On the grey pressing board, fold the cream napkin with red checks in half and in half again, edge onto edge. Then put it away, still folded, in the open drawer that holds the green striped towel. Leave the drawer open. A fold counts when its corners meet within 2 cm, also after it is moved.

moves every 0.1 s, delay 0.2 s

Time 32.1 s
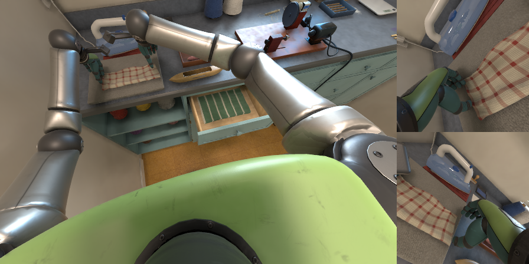C567 R444606387498600505469495595062t515508624i521585626m504585625r487586622l472588609e535569337 L380622376483597482527487405043t515482625i521424625m504424625r487423622l473421609e400593280

L500503500
L501503498
L502503496i501498501
L503503494
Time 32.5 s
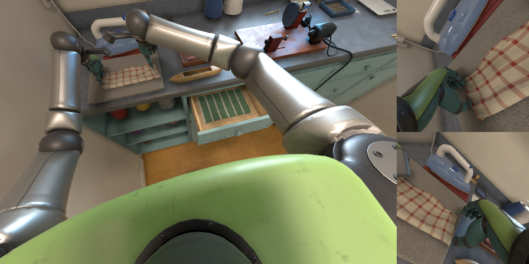C567 R444606387498600505469495595062t515508624i521585626m504585625r487586622l472588609e535569337 L380622377482597483527488405043t515482625i520425625m504424625r487423622l473421609e400593280

L503503493
L504503493
L504504493i501503500
L503504493
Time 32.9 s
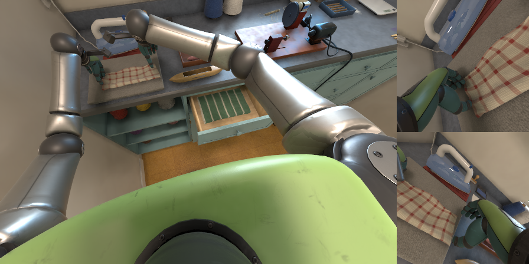C567 R444606387498600505469495595062t515508624i521585626m504585625r487586622l472588609e535569337 L381622375482597483527488405045t515482625i521421626m504424625r487423622l473421609e400595278

L503504494i501504499
Li501505499
hold
Li501504500
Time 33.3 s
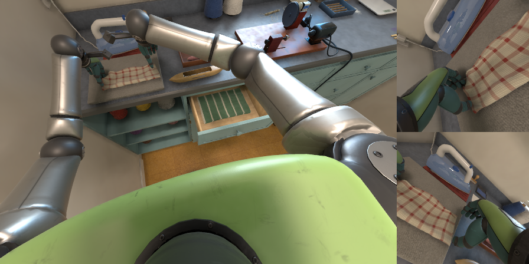C567 R444606387498600505469495595062t515508624i521585626m504585625r487586622l472588609e535569337 L382622372482597483527488405045t515483625i521422625m504424625r487423622l473421609e399596277

hold
L500503499499500500500i500504500
L501504498503500501500
L501505497507500502500i500503500
L501506496508500502500
L500506497506500502500
